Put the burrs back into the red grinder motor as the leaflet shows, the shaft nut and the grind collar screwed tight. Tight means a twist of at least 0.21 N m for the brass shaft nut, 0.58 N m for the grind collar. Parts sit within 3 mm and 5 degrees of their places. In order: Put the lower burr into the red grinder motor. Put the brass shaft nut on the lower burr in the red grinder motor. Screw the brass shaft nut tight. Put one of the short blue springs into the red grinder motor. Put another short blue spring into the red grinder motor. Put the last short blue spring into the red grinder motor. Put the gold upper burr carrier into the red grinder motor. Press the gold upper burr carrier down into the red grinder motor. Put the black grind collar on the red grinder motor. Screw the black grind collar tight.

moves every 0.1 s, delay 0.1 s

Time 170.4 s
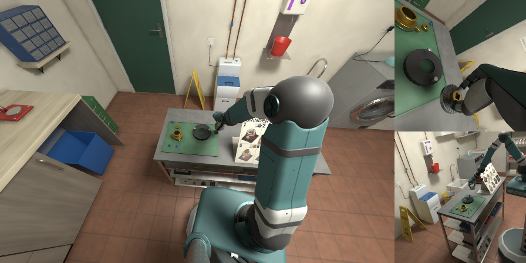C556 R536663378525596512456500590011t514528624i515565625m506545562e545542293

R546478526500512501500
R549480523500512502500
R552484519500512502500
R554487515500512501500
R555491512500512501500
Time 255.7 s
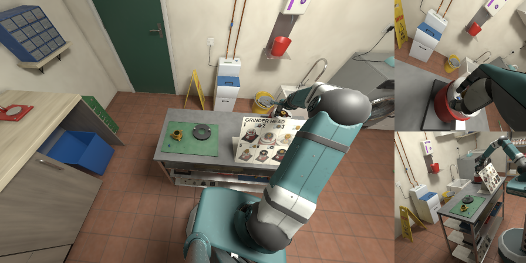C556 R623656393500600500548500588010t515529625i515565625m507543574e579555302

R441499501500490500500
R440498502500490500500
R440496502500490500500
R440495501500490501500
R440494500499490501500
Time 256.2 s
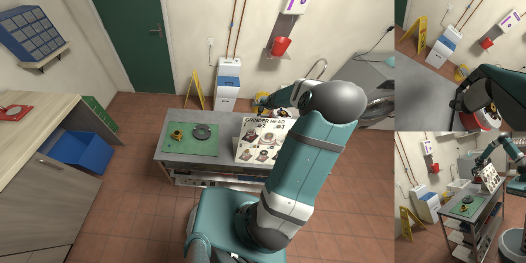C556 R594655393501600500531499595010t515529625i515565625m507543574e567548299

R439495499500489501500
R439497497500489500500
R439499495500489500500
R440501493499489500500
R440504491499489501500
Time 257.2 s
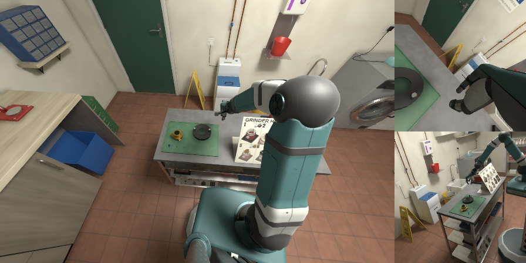C556 R536657385501600500492500600010t515529625i515565625m507543574e547542294

R444514480500488500500
R444515480500488500500
R444515478500488501500
R445515478500488501500
R445515477500488500500
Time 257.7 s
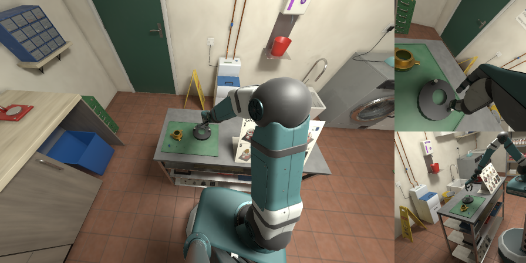C556 R509664375500600501471500596010t515529625i515565625m507543574e537544294

R445515476499488500500
R445515477500488500500
R445515477500488501500
R445515478500488501500
R444515480500488500500
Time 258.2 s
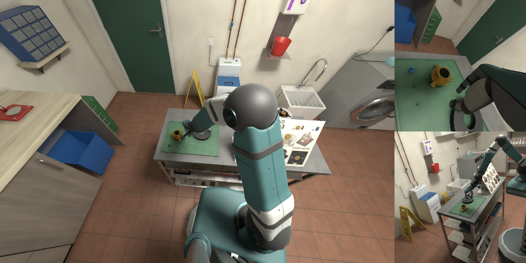C556 R482672363500600500452500587010t515529625i515565625m507543574e525547295

R444516483500489500500
R446518485500490501500
R455520488500492501500
R468520492500494501500
R481515496
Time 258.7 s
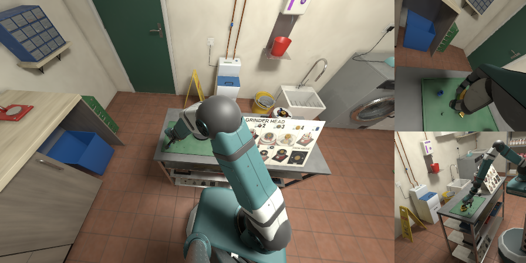C556 R457681356500600500437500578010t515529625i515565625m507543574e511556297

R492507498
R497501499
hold
hold
R498506498500499500500
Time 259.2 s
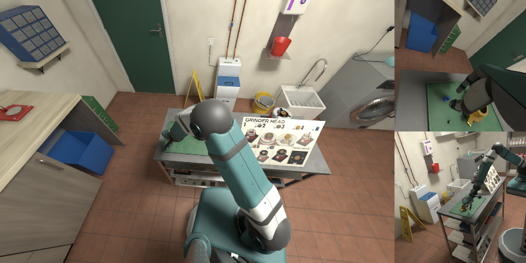C556 R454684356500600500436500577010t515529625i515565625m507543574e507559298

R496513497
R496515497500499500500
R498512498
R500509499
R500509500
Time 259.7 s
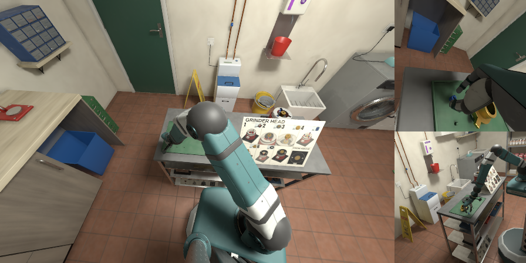C556 R452690354500600500435500576010t515529625i515565625m507543574e505562299

R500506500
hold
hold
hold
Rt500506500i501495500
hold
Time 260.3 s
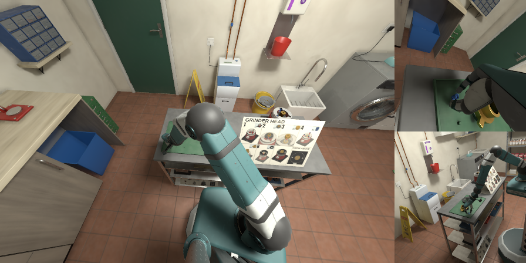C556 R452692354500600500435500576010t515529625i515565625m507543574e504564300

Rt500506500i501495500
Rt500505500i500495500
Rt500502500i500498500
Rt500504498i500496498m500500499
Rt500505498i501495498m500500497
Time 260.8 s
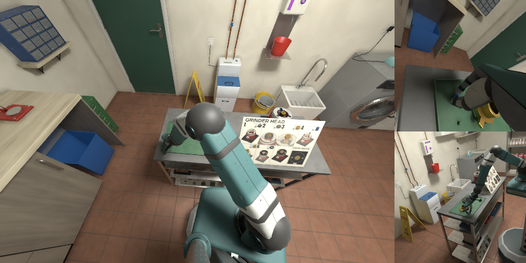C556 R452692354500600500435500576001t515535625i516559626m507543574e504564300

Rt500507498i501494498
Ri501494499m500500497
Rm500500497
Rm500500497
Rm500500497
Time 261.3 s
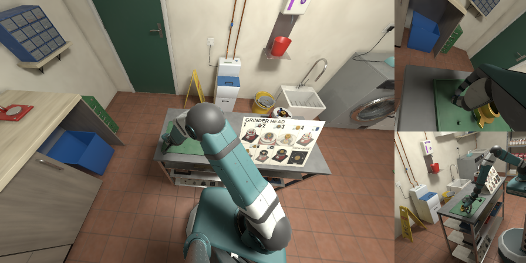C556 R452692354500600500435500576000t515537624i516557625m507544570e504564300

R500498500
R500495500
R500492500
R501490500t500502499i500498499
R502486500t500501500m500500501
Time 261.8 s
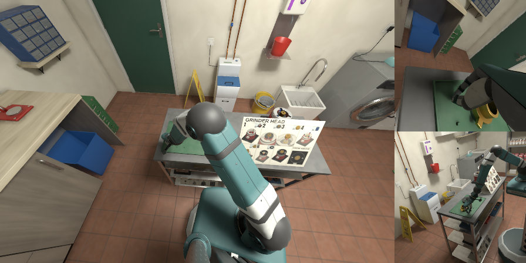C556 R452690354500600500435500576000t516540623i517554625m507544567e505563300

R505482501
R517479502500503500500t500501501i500499501m499500507
R523482503500504500500t500502501
R516490502t499503501i500497501
Rt500502499i500498499
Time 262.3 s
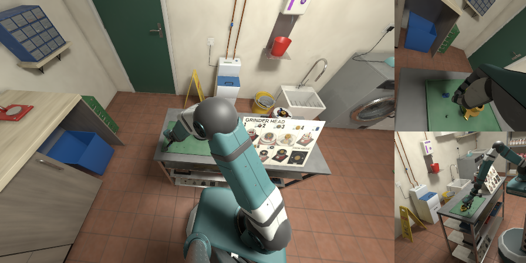C556 R458682355499600500437499578000t515541624i516554626m506543573e510556297

Rt500507498i501493498m500500499
Ri501492498m500500497
Rt501505499i501495499
R499507503501500501500m500500497
R497517509503501503500t501505499m500500497
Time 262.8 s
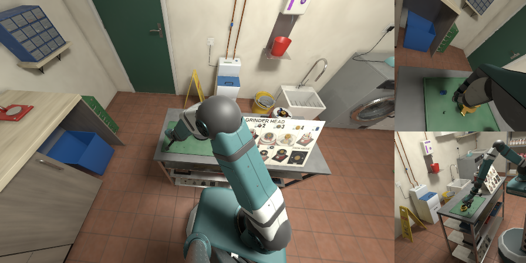C556 R459681355500600500438500578000t515542625i516552626m506544571e511555296

R497522510504501503500t500504499i500498500m500500499
R498521506t500503499i500499500m500500502
R498517501t500505498i500497499
R497513498501499501500t500505498i501496499
R496508497i501495498m500500499
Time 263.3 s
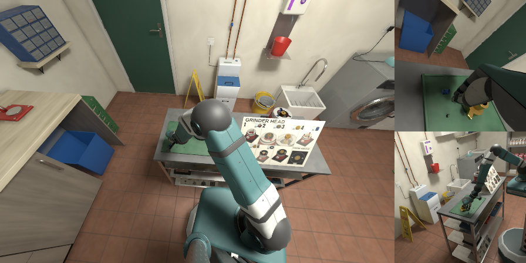C556 R458690359497600504438495578000t515541625i516553626m506544571e507563301

R495503496500499500500
R495501496500499500500m500500498
R495500496500499500500
R497500497500499500500m500500499
Ri501496499m500500499
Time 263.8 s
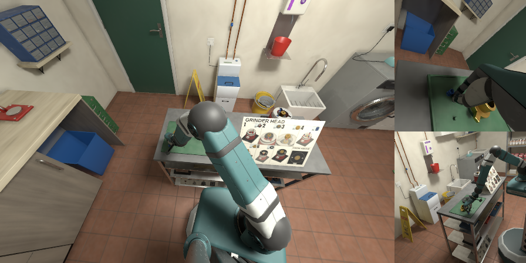C556 R455692357496600505437494577000t515541625i517552626m506544569e506564302

hold
hold
Rt500503499i500496499
Rt500498499i499501500m500500502
Rt500490499i499509500m500500504
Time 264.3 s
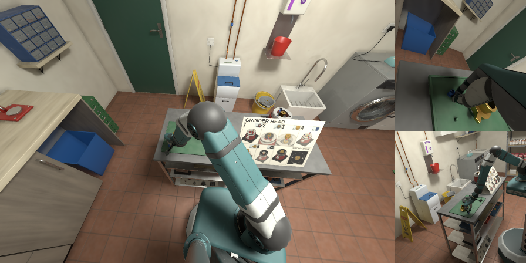C556 R455692356496600505436494577000t515541624i517553626m506544569e505564301

Rt500487499i498514500m500500505
Rt500489500i499513500
Rt500494501i499507500
hold
Rt501500500
hold
Rt500501500
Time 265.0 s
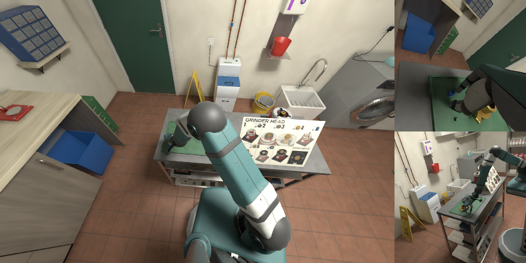C556 R455692356496600504436494577011t515528624i515566626m506544574e505564301

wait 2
R498499499499499499500
R496499498
R495499497498499498500
R496500497497499498500
R496499497498499498500t500501500
R496499497498499499500
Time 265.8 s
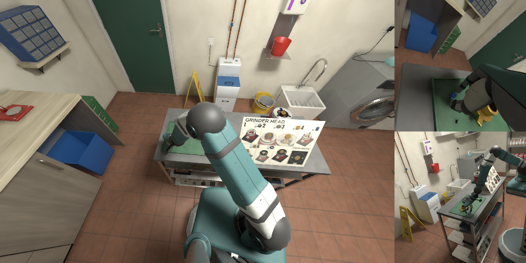C556 R453692355499600502435498576011t515529624i515566626m506544574e505564301

hold
hold
hold
R500500500500500500500t500504500i501494500
hold
Rt500505500i501494500
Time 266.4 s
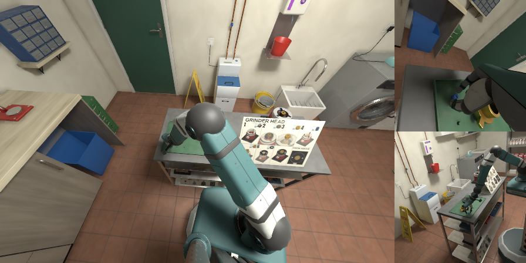C556 R452692355500600500435500576009t515530624i515565626m506544574e504564300

R501500500t500504500i500494500
Rt500504500i500494500
Rt500502499i500496498
Rt500506498i501492497m500500498
Rm500500497
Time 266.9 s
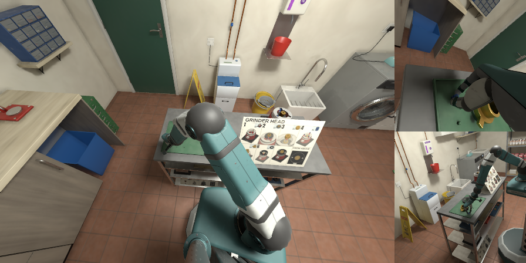C556 R452692355500600500435500576002t515534625i516558627m506544574e504564300

Rt501508498i502492498m500500497
Ri501491498m500500497
Rm500500497
Ri501491497m500500497
hold
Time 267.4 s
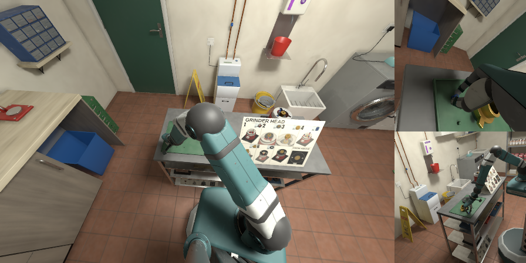C556 R452692355500600500435500576001t515535624i516557627m506544569e504564300

R500499500t501504499i501495498m500500497
R500496500m500500499
R500493500
R500491499t501505499m500500501
R501488500
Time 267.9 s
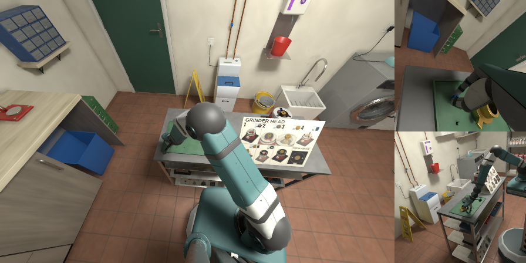C556 R452691355500600500435500576001t515534625i516557626m506544567e505563300

R502484500
R511480501500502500500
R524478503500504500500
R538479506500507500500
R547481509499509500500
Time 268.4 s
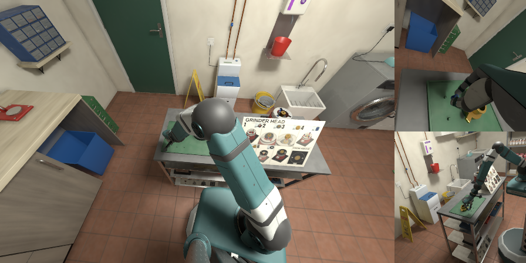C556 R457682355500600500437499577001t515534625i516557626m506544567e510557297

R551482513499510499500
R552483517500511499500
R553483519500511500500t502507498i501494498
R553483521500512500500i501493498m500500499
R552483522500512499500t501508498
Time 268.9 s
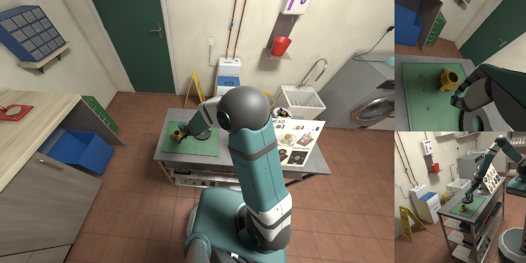C556 R481673362499600500452500587001t515534625i516557626m506544567e523548295

R552483523500512499500i501492498m500500498
R552484524500512499500
R552484524500512499500m500500498
R553485524500512499500
R553485523500511499500
